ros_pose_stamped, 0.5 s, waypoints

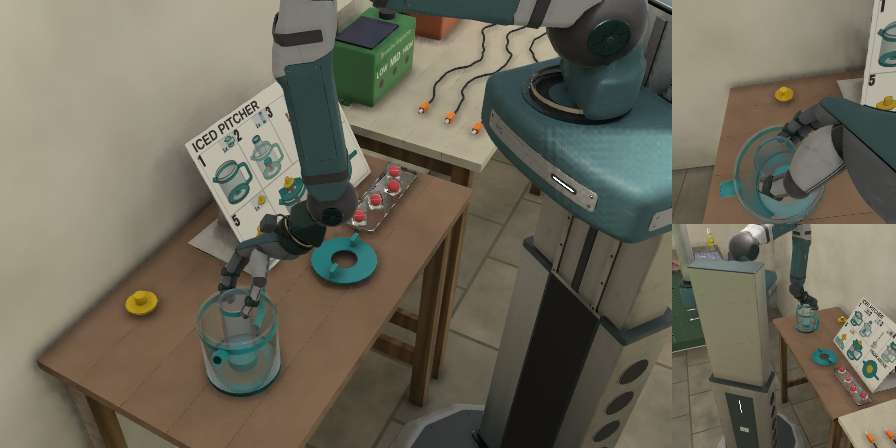R 502 -168 160, 59 36 -73, 19 -93 -31, 50, tips 14 13 125, 21 77 125, 4 79 124. Base. Camera 679 581 974, -32 -68 -65, -90 43 0
pose: {position: {x: 0.5020, y: -0.1680, z: 0.1601}, orientation: {x: -0.928, y: -0.040, z: -0.323, w: 0.179}}
gripper: {position: 0.0503}
thumb: {thumb_x: 0.0145, thumb_y: 0.0129, thumb_z: 0.1246}
index: {index_x: 0.0213, index_y: 0.0769, index_z: 0.1255}
middle: {middle_x: 0.0043, middle_y: 0.0795, middle_z: 0.1245}
base: {forward: 0.0000, left: 0.0000, turn_left: 0.000}

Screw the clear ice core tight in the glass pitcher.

pose: {position: {x: 0.5052, y: -0.1655, z: 0.1600}, orientation: {x: -0.948, y: -0.240, z: -0.104, w: 0.182}}
gripper: {position: 0.0662}
thumb: {thumb_x: 0.0153, thumb_y: 0.0058, thumb_z: 0.1246}
index: {index_x: 0.0214, index_y: 0.0871, index_z: 0.1254}
middle: {middle_x: 0.0043, middle_y: 0.0870, middle_z: 0.1255}
